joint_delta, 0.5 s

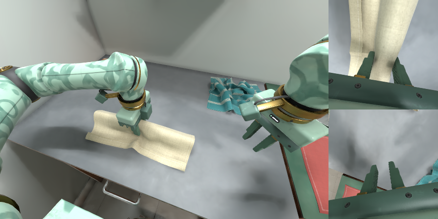R joints 111 41 -81 126 -123 121 -86, 432 -141 893, 0 0 -100, 77 64 -1, 24. L joints 90 47 -74 131 127 -125 35, 425 176 817, 0 1 -100, 100 -1 0, 37. Torso joints 164. Base. Head 18 50. Camera 224 24 1190, 61 20 -77, 31 -95 0

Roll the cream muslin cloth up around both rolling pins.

R501500501500501501500500 L571528520486601468491490 B500500500
